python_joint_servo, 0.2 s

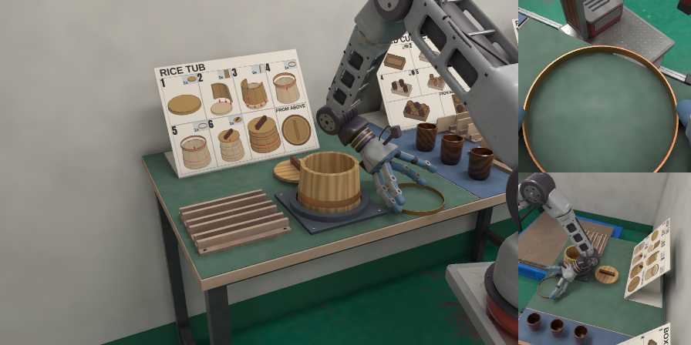R joints 69 51 97 -23 83 -104, 357 -414 28, -62 53 -58, 65 76 0, 126, tips 19 -92 137, 18 93 137, -18 69 146, -18 -76 143. Torso joints 360. Camera 723 543 562, -1 -90 -44, -100 4 -5
arm.servo_j([1.200, 0.897, 1.694, -0.398, 1.453, -1.823])
arm.gripper.move(0.126)
arm.move_thumb(0.019, -0.092, 0.137)
arm.move_index(0.018, 0.093, 0.137)
arm.move_middle(-0.018, 0.069, 0.146)
arm.move_ring(-0.018, -0.076, 0.143)
torso.move(0.360)

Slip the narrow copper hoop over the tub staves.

arm.servo_j([1.200, 0.880, 1.697, -0.397, 1.465, -1.828])
arm.move_thumb(0.019, -0.092, 0.136)
arm.move_index(0.018, 0.092, 0.136)
arm.move_middle(-0.018, 0.056, 0.149)
arm.move_ring(-0.018, -0.065, 0.147)
